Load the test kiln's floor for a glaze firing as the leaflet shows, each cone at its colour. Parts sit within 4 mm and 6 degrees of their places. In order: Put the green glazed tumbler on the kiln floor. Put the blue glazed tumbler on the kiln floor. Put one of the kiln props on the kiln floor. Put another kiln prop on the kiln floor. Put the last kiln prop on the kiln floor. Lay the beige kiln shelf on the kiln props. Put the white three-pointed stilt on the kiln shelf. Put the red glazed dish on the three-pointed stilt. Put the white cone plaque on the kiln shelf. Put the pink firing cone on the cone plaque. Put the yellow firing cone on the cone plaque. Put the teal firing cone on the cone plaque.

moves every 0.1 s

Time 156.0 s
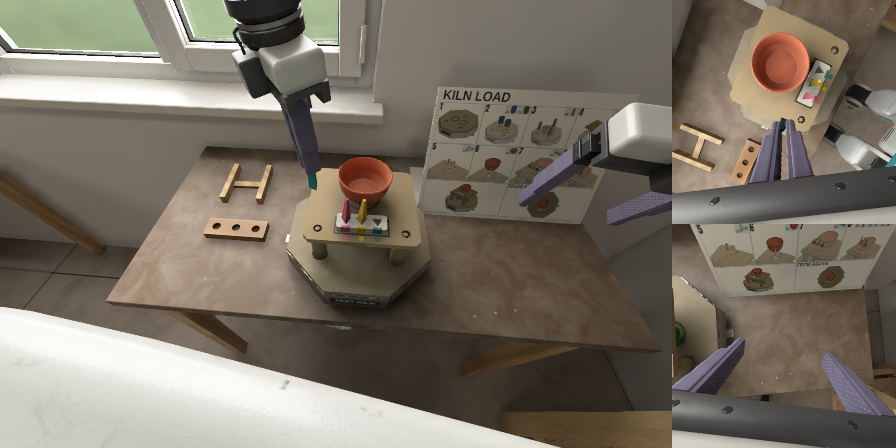C553 R588569315509595529595500470112e628531242 L489560328512599506547500412008e408498306

L524488493500518499500e519495506
L524489492499518499500
L524490492500518500500
L525491492500518500500
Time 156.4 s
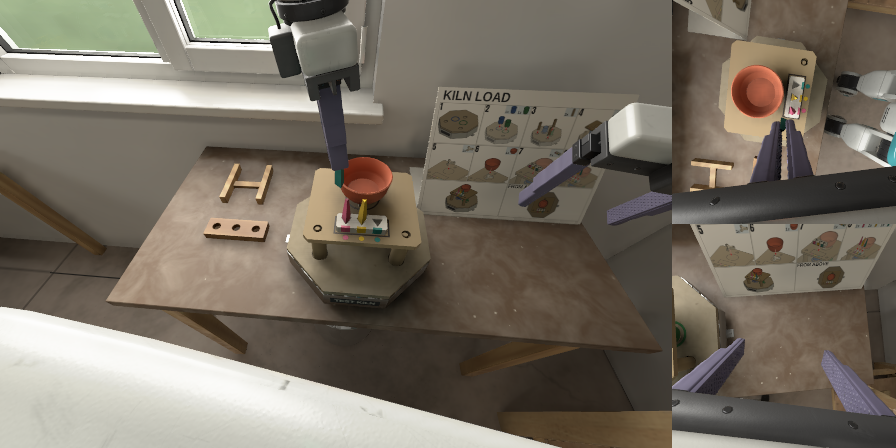C553 R588569315509595529595500470112e628531242 L501554324514599502517499401008e417496309

L526492492500517500500
L529495491500516500500
L530500491500513499500
L523509493500508499500
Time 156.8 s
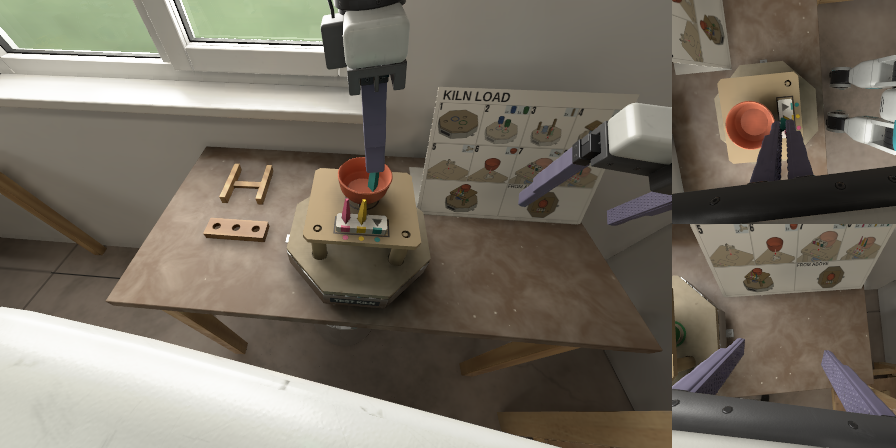C553 R588569315509595529595500470112e628531242 L512553321514599498496499400008e429496311

L514519496500504500500
L506529498
L502535499e499512505
L500530500e498511504
